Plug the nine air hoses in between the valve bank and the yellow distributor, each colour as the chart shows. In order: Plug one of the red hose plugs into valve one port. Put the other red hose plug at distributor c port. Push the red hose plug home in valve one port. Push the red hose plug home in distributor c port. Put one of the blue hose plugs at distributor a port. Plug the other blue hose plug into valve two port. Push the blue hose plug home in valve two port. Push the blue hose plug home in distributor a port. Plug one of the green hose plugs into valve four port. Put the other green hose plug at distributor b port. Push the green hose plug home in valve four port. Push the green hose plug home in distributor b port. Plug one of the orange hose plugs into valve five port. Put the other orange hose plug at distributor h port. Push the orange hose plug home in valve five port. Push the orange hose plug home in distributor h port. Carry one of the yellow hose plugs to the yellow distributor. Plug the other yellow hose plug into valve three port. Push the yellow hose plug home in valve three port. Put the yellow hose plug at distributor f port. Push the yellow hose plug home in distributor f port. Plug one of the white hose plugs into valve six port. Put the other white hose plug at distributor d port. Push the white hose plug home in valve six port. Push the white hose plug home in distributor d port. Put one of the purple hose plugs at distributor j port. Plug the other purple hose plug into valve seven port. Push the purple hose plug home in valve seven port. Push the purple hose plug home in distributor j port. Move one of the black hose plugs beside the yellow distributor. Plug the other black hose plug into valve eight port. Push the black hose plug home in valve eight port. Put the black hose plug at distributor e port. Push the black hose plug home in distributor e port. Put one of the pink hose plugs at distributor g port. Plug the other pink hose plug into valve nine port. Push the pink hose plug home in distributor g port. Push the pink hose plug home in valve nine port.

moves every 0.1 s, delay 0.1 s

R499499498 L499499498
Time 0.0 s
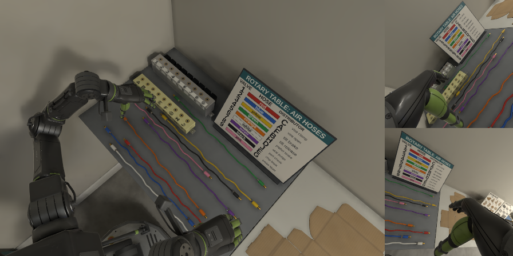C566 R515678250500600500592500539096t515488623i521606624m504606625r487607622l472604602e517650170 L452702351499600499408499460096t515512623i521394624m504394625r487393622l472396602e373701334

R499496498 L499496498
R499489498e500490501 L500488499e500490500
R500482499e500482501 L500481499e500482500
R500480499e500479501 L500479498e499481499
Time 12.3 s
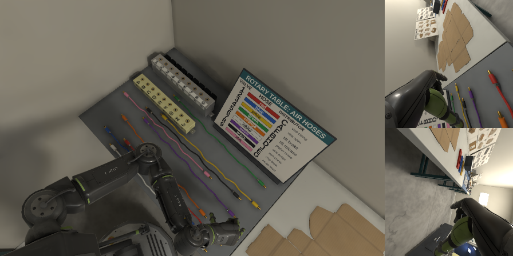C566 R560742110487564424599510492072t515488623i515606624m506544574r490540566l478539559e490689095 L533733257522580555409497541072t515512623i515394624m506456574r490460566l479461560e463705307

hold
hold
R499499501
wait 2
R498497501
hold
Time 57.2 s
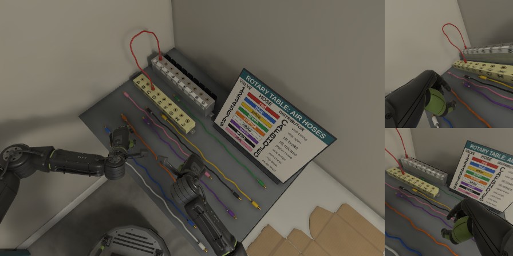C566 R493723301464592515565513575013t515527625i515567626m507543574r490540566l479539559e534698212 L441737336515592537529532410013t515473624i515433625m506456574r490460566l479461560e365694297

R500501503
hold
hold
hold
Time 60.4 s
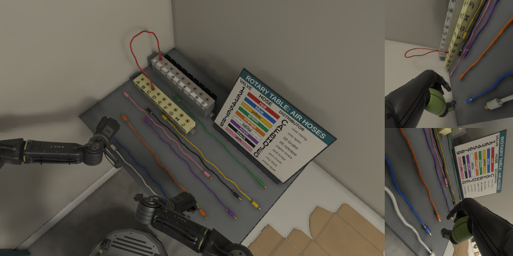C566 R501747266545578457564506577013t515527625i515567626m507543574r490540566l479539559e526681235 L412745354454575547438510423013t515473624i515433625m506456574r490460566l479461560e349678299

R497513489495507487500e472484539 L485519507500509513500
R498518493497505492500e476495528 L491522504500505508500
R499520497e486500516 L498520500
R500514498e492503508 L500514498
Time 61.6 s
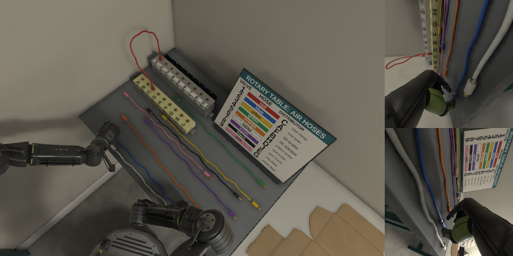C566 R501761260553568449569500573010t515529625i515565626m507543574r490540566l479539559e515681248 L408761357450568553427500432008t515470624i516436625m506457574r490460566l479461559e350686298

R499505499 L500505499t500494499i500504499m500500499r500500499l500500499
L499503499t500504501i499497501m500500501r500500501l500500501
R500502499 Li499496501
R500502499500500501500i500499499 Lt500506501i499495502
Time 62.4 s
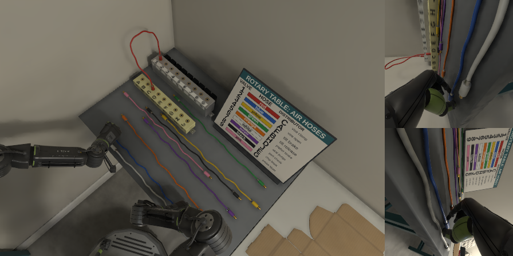C566 R501763260554568450569500573010t514530625i515565626m507544574r490540566l479539559e514682249 L408762357450568554427500432009t514472625i515438625m506457574r490460566l478461560e351687298

Rt501506499i501492499 Lt501494500i501505500
Rt501506499i501492499 Lt501493498i502508497m500500499r500500499l500500499
Rt501501499i501494499 Lt502479492i504522491m500500497r500500497l501500497
Rt502514495i503482494m500500499r500500499l500500499 L498501498t504467483i507534481
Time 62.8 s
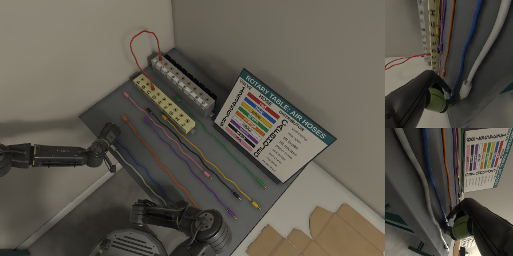C566 R500763261554568450569500573002t515536625i515563627m507543574r490540566l479539559e514682249 L408762357450568554427500432002t515466625i516441626m506456574r490460566l478461560e351687298

R497498499t503528488i506469486m500500497r500500497l501500497 L500499497t505464481i508537478m500500497r500500497l501499497
R496496500t505537480i509460477 L501496496i508538478m500500497r500500497l501500497
R497492501t504534483i507465481m500500497r500500497 L502493495m500500497r500500497e503493501
R497490501t503526488i505473487m500500497r500500497l501501498 L501490496t504472487i506532483m500500497r500500497l500500498
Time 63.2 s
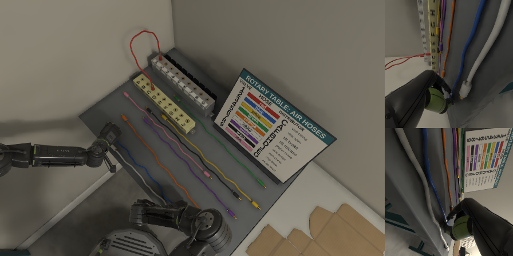C566 R500762261553568450569500573000t515538624i516560626m507544571r490540563l479539557e514681249 L409761356450568553427500432000t515463624i516441626m507456570r490460562l479460556e351685299

R498492500t503518493i504480492m500500497l501500498 L501492497t503480492i505525489m500500497r500500497l500500498
Rt503517494i503482493m500500497r500500497l500500498 Lt502485495i503520492m500500497l500500498
Rm500500497r500500497l500500498 Lm500500497r500499497l500499498
Rt503518493m500500497l500500498 Lm500500497l500499498
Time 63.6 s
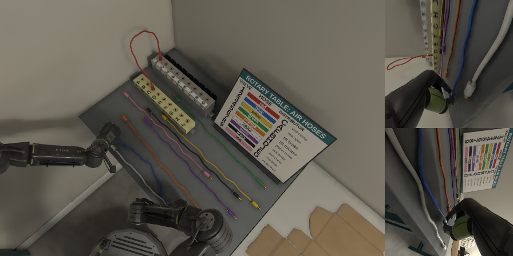C566 R499760261553568450569500573000t514537624i518560626m507544568r490540560l479540554e514680249 L409759356450568554427500432001t515465624i516442626m507456566r490460559l479460553e351684299

hold
Rm500500497r500501498l500501498 Lt502482494i503518493m500499498r499499499l500499499
R500495500502500502500e502494498 L499494499498500498500
R502486501505500505500e509485491 L500486500495500495500
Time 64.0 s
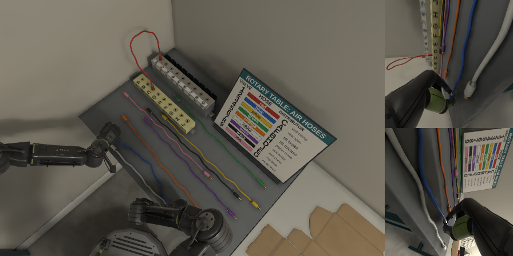C566 R499760261553568450569501573000t514537624i517560626m507544564r490540558l479540552e515679248 L409759356450569553427500432002t514466624i516442625m507455564r490459557l478459551e350683299

R505477504508500507500t504518493m500501499r499501499l500501499 L500477502492499492500t503482494m500500499r500498499
R507472507510499510500 L501471504490498490500
R510471510511499512500 L502471505488497489500
R513471513512499512500r500502499 L503470507488497488500
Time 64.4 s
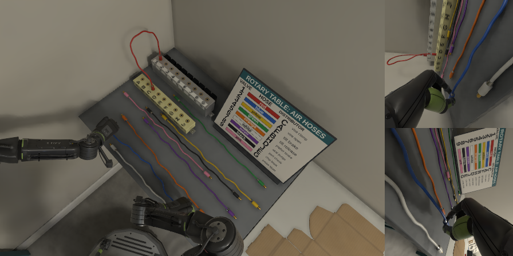C566 R501750265543581460568500573001t515537624i517560626m507545563r490541556l478541551e524669236 L410750357459581542428500431002t515465624i516442626m507455563r490457556l478459551e344676299

R515473516512498512500 L503472508488496488500
R515475517511497512500 L504475508489496488500
R516476519511497512500 L504477508489496488500
R517478521511497512500 L505479508489496488500
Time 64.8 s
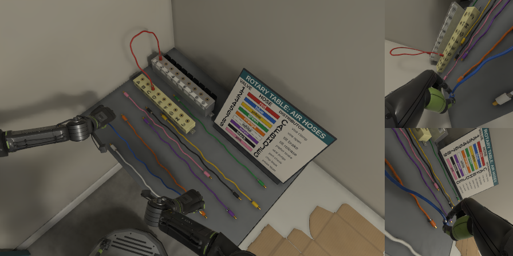C566 R508739273528593476566500576001t515537624i517560626m507545563r490543556l478541551e534665218 L412739360473593525432500427002t515465624i516442626m507455563r490457556l478459551e341672298

R518481522511497512500 L506480508489496487500
R518483523511497513500t504520492i502480492 L507482508490495487500
R518484525511497513500 L507485508490495487500
R518486527511496512500t505524490i503477490 L508487508490496487500
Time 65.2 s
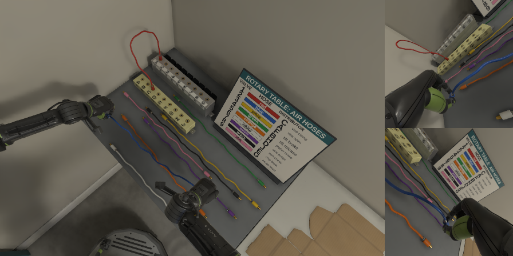C566 R515732284509599492562501578001t515537624i516560626m507545563r490543556l478541551e537666204 L416731363491599507437500422002t515465624i516442626m507455563r490457556l478459551e342673298

R518489529511496513500t504528488i505473488e501502490 L509488509490495487500
R517491530510496513500t504531485i505470485e500500496 L511490508491495487500e512506502
R517491531510495513500t505534482i504466481 L512493507491495487500
R517492533510494513500t506537480i507464479 L513492507491494487500
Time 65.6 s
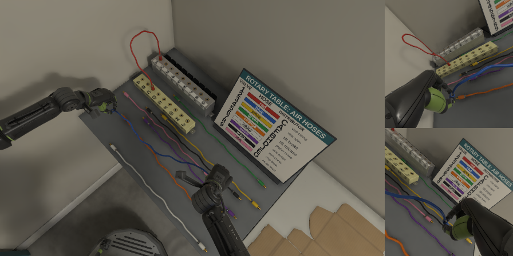C566 R523728298489599507557500582000t516537624i516560626m507545563r490543556l478541551e538667202 L422727366511599492443500418002t515465624i516442626m507455563r490457556l478459551e346676299

R516495534509495513500 L514496507491494487500
R514498536509495514500 L517497507492494486500
R506498533508497512500i508464480 L518499504494492488500
R493496524506502507500e495497521 L516501498498488492500
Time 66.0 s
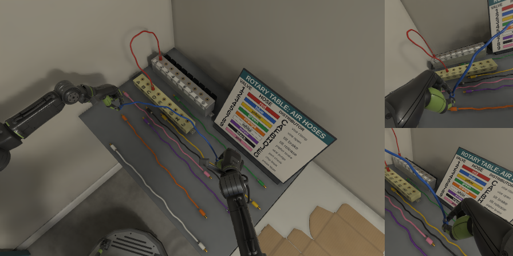C566 R529726315468593518550500587000t518537624i516559625m507545563r490543556l478541551e537669209 L431726369532593481451500413002t515465624i516442626m507455563r490457556l478459551e353680299

R482495517504506504500e495493518 L515501494500485495500
R479494515503507503500t502534482i507467482e495496517 L513501493500485495500
R480496515503507503500t501527488i505474488m500501499r500501499l500501500 L515501493499485495500
R482497516503507503500t499519493i503481493l500501499 L516504493499485495500
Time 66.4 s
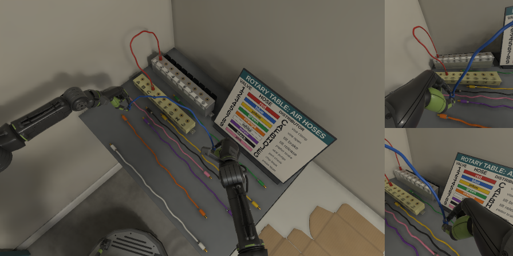C566 R522724323463589526557499582000t518537624i516559626m507545563r490543556l478542551e535667216 L438727368543590489471502404002t515465624i516442626m507455563r490457556l478459551e353678299

R483496517503507504500t500517493i503482493 L517502493499485495500e511493500
R482496517503506504500 L515503493499484495500e513493500
R481495516503506503500l500500501 L515502493499484495500e515495499
R481495516502507503500 L515502494499484495500
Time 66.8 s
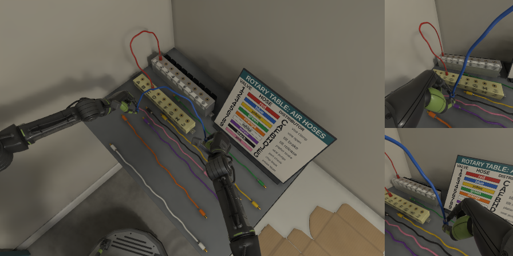C566 R515723332461586534565499576001t517537624i516560626m507546562r490544555l478542550e532666223 L446728366551586499495502400002t515465624i516442626m507455563r490457556l478459551e357675299

R483496514502506503500 L514502494499486496500
R487496511502504502500 L510501495499490497500
R492497506501503501500 L505500497500493498500
L502499498500497499500
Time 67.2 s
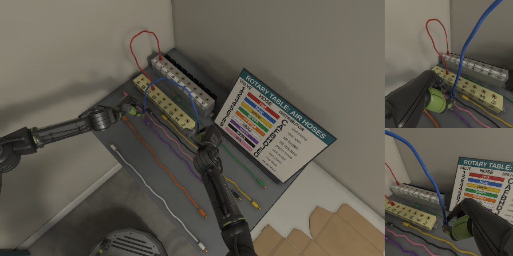C566 R509721338461583539570500571001t517537624i516560626m507546562r490544555l478543551e529667228 L452729365555583508513501401002t515465624i516442626m507455563r490457556l478459551e363676299

R498498499501500500500t499518493m500499501r500499501l501499500 L499499498
hold
R498499499500500500500
hold
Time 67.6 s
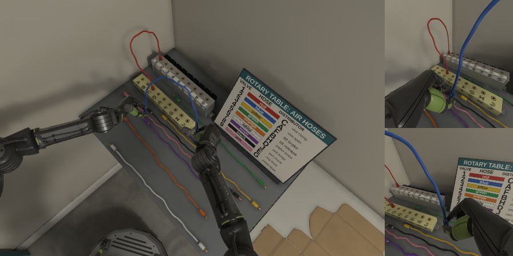C566 R509721338461583540571500571000t515537624i515560626m507545563r490543556l478542551e529667228 L453729365555583509515501401002t515465624i516442626m507455563r490457556l478459551e363676299

hold
L497499499
hold
hold
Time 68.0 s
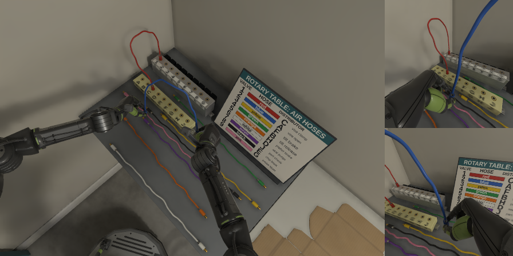C566 R508721338461583540571500570000t515537624i515560626m507545563r490543556l478542551e529667228 L452729365555583509515501401002t515465624i516442626m507455563r490457556l478459551e363676299

hold
hold
B503499501
B510497505
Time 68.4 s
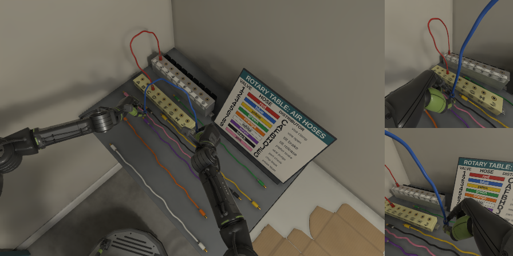C566 R508721338461583540571500571000t515537624i515560626m507545563r490543556l478542551e530667228 L452729365555583509515501401002t515465624i516442626m507455563r490457556l478459551e363676299

B519494509
B528492513
B535490516
B541488519
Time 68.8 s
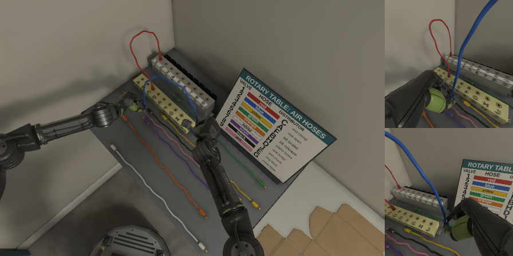C566 R509721350460583539569500573000t515537624i515560626m507545563r490543556l478542551e534667244 L452729375555583511518501402002t515465624i516442626m507455563r490457556l478459551e366676307

B545487521
B547487522
L498497498 B548487522
B547487522
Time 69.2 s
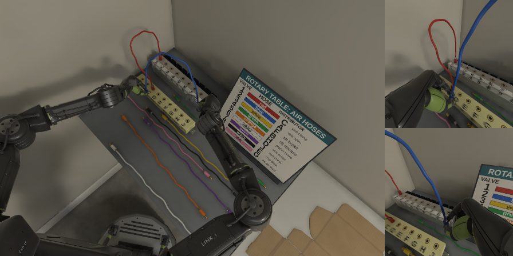C566 R510722375457583536564500577000t515537624i515560626m507545563r490543556l478542551e542667271 L451730396554583514524500403002t515465624i516442626m507455563r490457556l478459551e369676323

B545487521
B540488519
B533490516
B526493512
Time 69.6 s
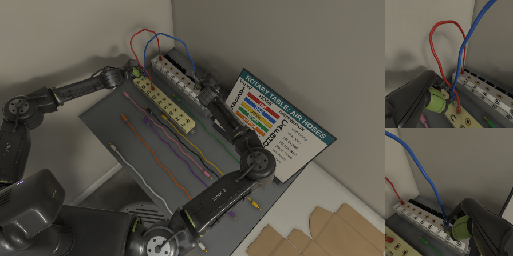C566 R508722396455583533559500580000t515537624i515560626m507545563r490543556l478542551e546667290 L449730414553583517530500405002t515466624i516442626m507455563r490457556l478459551e370676334

B518495508
B509497505
R498498497
hold
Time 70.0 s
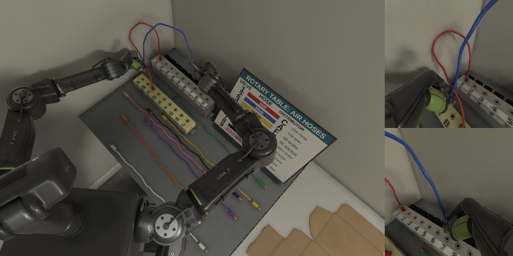C566 R507721406454583532557500582000t515537624i515560626m507545563r490543556l478542551e548667301 L447729423552583518533500405002t515466624i516442626m507455563r490457556l478459551e370675341

hold
hold
hold
hold
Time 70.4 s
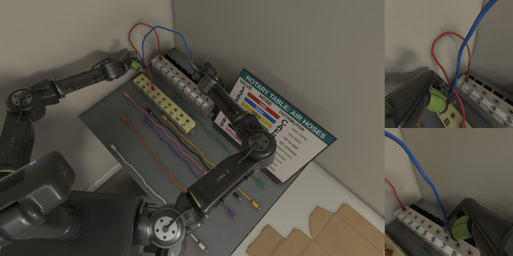C566 R507721406454583532557500582000t515537624i515560626m507545563r490543556l478542551e547667301 L447729422552583518532501405002t515466624i516442626m507455563r490457556l478459551e371676341

hold
hold
hold
hold
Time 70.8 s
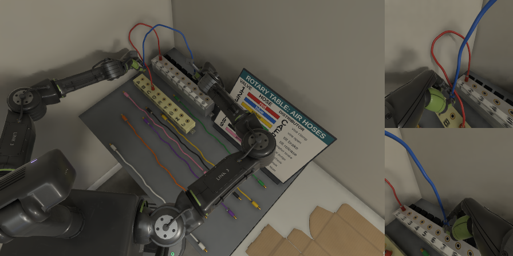C566 R507721406454583532557500582000t515537624i515560626m507545563r490543556l478542551e548667301 L447729422552583518532501405002t515466624i516442626m507455563r490457556l478459551e371676341

hold
hold
hold
hold
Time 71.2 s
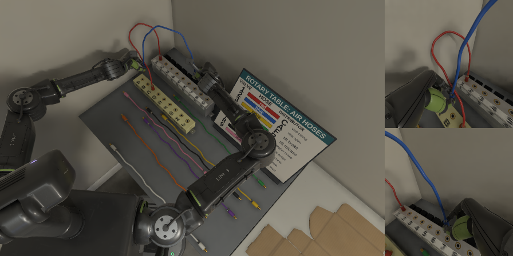C566 R507721406454583532557500582000t515537624i515560626m507545563r490543556l478542551e548667301 L447729422552583518533501405002t515466624i516442626m507455563r490457556l478459551e371676341

Rt502517494
hold
hold
R497499498 L498499499500499500500
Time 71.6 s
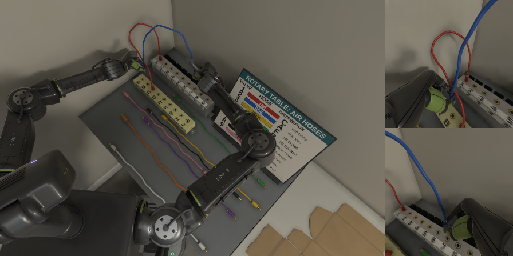C566 R507721406454583532557500582001t515537624i516560626m507545563r490543556l478542551e548667301 L447729422552583518532501405002t515466624i516442626m507455563r490457556l478459551e371676341

R488499495502502502500 L495497498500496499500
R476499492505504505500 L492495497501492498500
R465498493506505506500 L488493498501487497500
R461498499506506507500 L486493498501484496500
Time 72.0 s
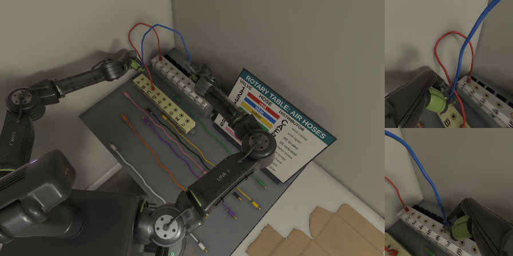C566 R500721404452579538560499580001t515537624i516560626m507545563r490543556l478542551e547669302 L445728422552582524541501409002t515466624i516442626m507455563r490457556l478459551e369675341

R468497517504507505500e480506524 L485493498501484496500t503479492i504520492
R478497535501507502500e469501533 L485494497501484497500t502481493i503518493
R482498542500506501500t502520493i504480492e463500535 L483495496501483497500t503480492i503520492
R482503540500505500500t502524491i504476490 L480496495502483497500
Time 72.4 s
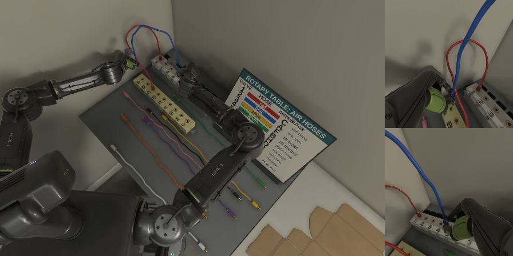C566 R488721412451574545567499574001t515537624i516560626m507545563r490543556l478542551e540671310 L439726422549579537560499420001t514465624i519442626m507455563r490457556l478459551e368675340

R480512534t503527488i505473487 L478497493503484498500t504482494i501519493e497498500
R479520528500501500500t504530486i503469484 L479498492503485498500t505480492i497523489e498498500
R483520521t507532483i503466481 L482498493502487499500t508477490i498527486
R488516514t510536481i507463479 L487499495502491499500t509478491i501526488
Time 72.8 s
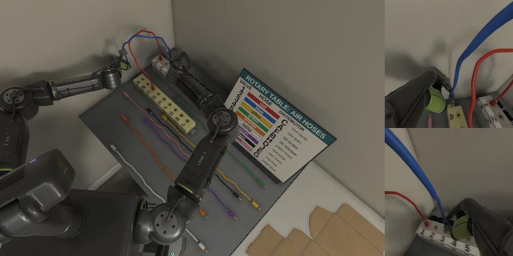C566 R479727429452574547570500571000t511538624i517559626m507545563r490543556l478542551e520677324 L429725420540575553580500439000t512464624i519442626m507455563r490457556l478459551e365674340

R494507507i507463479 L494498497501495499500t510476490i502526487
Rt510533483i507466482 Lt509482494i501518493l500499499
Rt508526488i505473487m500501499r499501499l500501499
Rt506519493i503481493 L500499499t503481493i502517493
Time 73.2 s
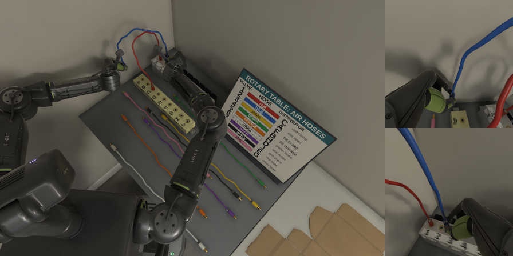C566 R476730433453574547570500571000t514537624i516559626m507545563r490543556l478542551e517678325 L426724419537574556583500445002t518466624i517442626m507455563r490457556l478458551e365674340

R500499498t504517493i503482493 Lt500482494
hold
R500499498t501517494l501499501 L500499499
R501499498
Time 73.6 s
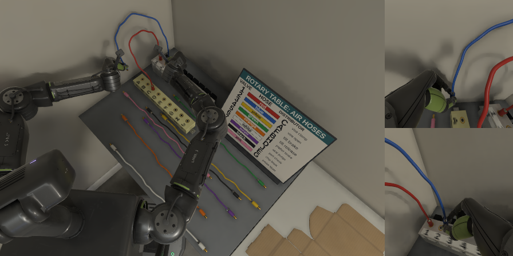C566 R476731432453574547571500571001t517537624i516560626m507546562r489544555l478543550e517678325 L426725420537574556583500445001t519465624i516442626m507455563r490457556l478458550e365674340

L500499499
Lt499483494
hold
hold
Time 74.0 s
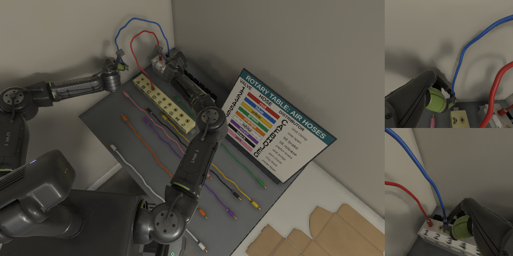C566 R477731432453574547571500571001t517537624i516560626m507546562r489544555l478542551e518679325 L427725420537574556583500445001t519465624i516442626m507455563r490457556l478458550e365674340

hold
Lt498483493i503519492
Rt500518493m500499501
hold
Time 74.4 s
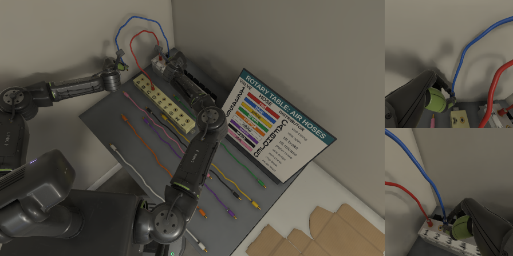C566 R477731432453574547571500571001t517537624i516560626m507546562r489544555l478542551e518679325 L427725420537574556583500445001t518465624i516442626m507455563r490457556l478458550e365674340

hold
hold
hold
hold
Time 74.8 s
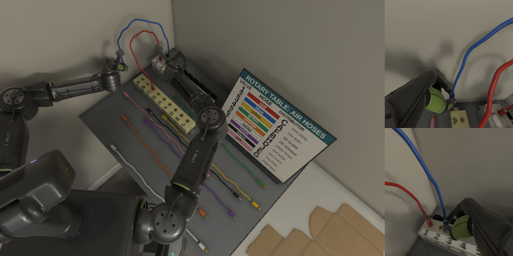C566 R477731432453574547571500571000t516537624i516560626m507545563r489544555l478542551e518678325 L427725420537574556583500445002t516466624i516443625m507455563r490457556l478458550e365674340

hold
hold
hold
hold
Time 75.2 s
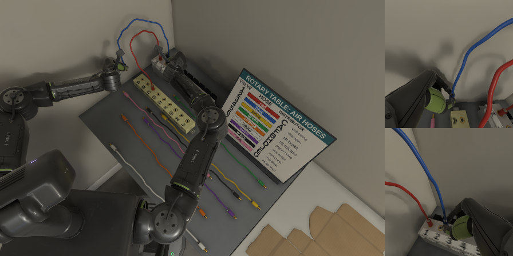C566 R477731432453574547571500571000t516537624i516560626m507545563r489544555l478542551e518678325 L427725420537574556583500445002t516466624i516443625m507455563r490457556l478458550e365674340

hold
R495502503
R491506507501500499500t499518493
R489507508501500498500
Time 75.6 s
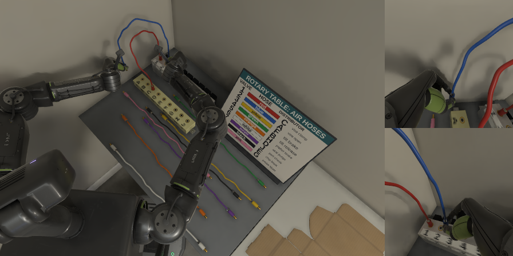C566 R476732434453574547571500571000t516537624i516560626m507545563r489544555l478542551e514680327 L427725420537574556583500445002t516466624i516443625m507455563r490457556l478458550e365674340

R490506507
R492504505
R496502502501500499500
hold
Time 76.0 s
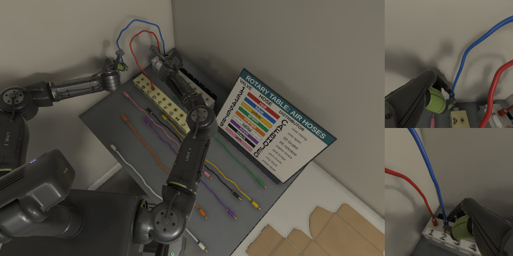C566 R472735437454575548570498571000t514537624i516560626m507545563r489544555l478542551e509682328 L426725420537574556583500445002t516466624i516443625m507455563r490457556l478458550e365674340

R499499498
hold
hold
R501500499498500502500
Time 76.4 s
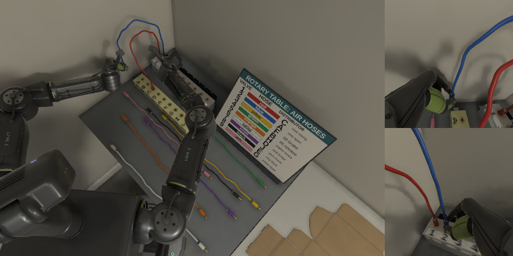C566 R472735437454575548570497571000t514537624i516560626m507545563r489544555l478542551e509682328 L427725420537574556583500445002t516466624i516443625m507455563r490457556l478458550e365674340

R501501500497500503500
R501501500498500502500t503518493
R501501500
R502502500
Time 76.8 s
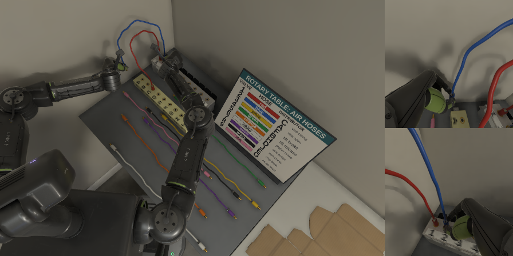C566 R472736438452575546570502571000t514537624i516560626m507545563r489544555l478542551e507683329 L427725420537574556583500445002t516466624i516443625m507455563r490457556l478458550e365674340

R502503499
hold
hold
R500500499
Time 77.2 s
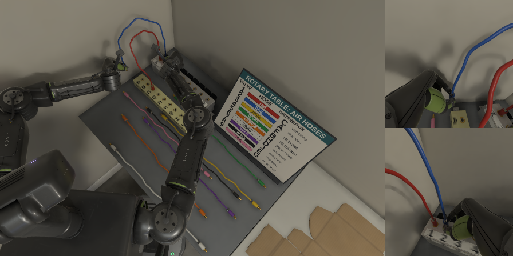C566 R473737438452575546570502571000t515537624i516560626m507545563r489544555l478542551e507684329 L426725420537574556583500445002t516466624i516443625m507455563r490457556l478458550e365674340

Rt502520492i504480492
Rt502523490i505476489
Rt502527488i505473487
Rt502530486i505470485
